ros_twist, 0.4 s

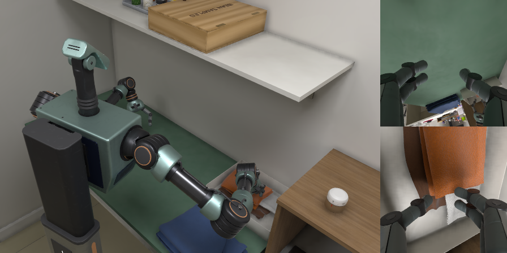R 463 -499 84, 42 -11 -90, 87 -23 43, 34, tips 0 -26 146, 12 25 146, -12 25 147. L 584 186 123, -11 -50 -86, 73 -62 27, 51, tips 0 34 145, 12 -33 147, -12 -34 147. Base. Camera -666 -780 1243, 71 39 -58, 51 -86 4

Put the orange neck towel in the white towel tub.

right_twist: {linear: {x: 0.018, y: -0.004, z: 0.037}, angular: {x: 0.07, y: 0.20, z: 0.00}}
right_gripper: {position: 0.034}
right_thumb: {thumb_x: 0.000, thumb_y: 0.000, thumb_z: 0.000}
right_index: {index_x: 0.000, index_y: 0.000, index_z: 0.000}
right_middle: {middle_x: 0.000, middle_y: 0.000, middle_z: 0.000}
left_twist: {linear: {x: 0.000, y: 0.000, z: 0.000}, angular: {x: 0.00, y: 0.00, z: 0.00}}
left_gripper: {position: 0.051}
left_thumb: {thumb_x: 0.000, thumb_y: 0.000, thumb_z: 0.000}
left_index: {index_x: 0.000, index_y: 0.000, index_z: 0.000}
left_middle: {middle_x: 0.000, middle_y: 0.000, middle_z: 0.000}
cmd_vel: {linear: {x: 0.000, y: 0.000}, angular: {z: 0.000}}
